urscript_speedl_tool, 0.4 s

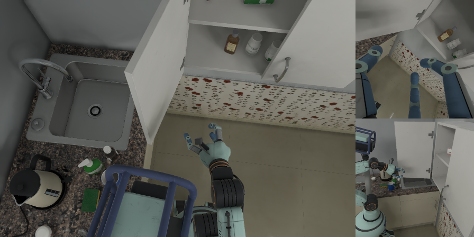R 120 890 277, -9 53 84, 98 -10 17, 62, tips 0 -75 146, 18 10 147, -18 10 147. Camera 1341, 2 94 34, 100 -2 0

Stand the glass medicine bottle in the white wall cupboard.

speedl(in_tool([-0.104, -0.168, 0.031, 0.52, -0.29, -0.36]), a=5)
rq_move(145)
set_thumb([0.000, 0.000, 0.000])
set_index([0.000, 0.000, 0.000])
set_middle([0.000, 0.000, 0.000])
